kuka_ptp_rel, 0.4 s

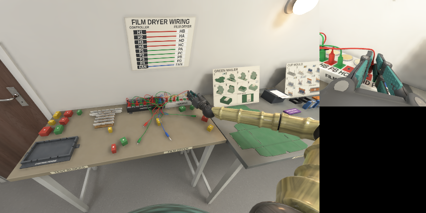R joints 78 78 81 109 -38 33 124, 844 -492 95, 100 7 -2, 7 -100 0, 13. Torso joints 598. Base. Head -17 38. Camera 133 -26 610, 75 -23 -61, -29 -96 0

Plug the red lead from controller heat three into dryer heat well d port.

PTP_REL {A1 -1.07, A2 -0.47, A3 -0.27, A4 -0.64, A5 -2.09, A6 0.62, A7 1.87}
GRIP(0.0)
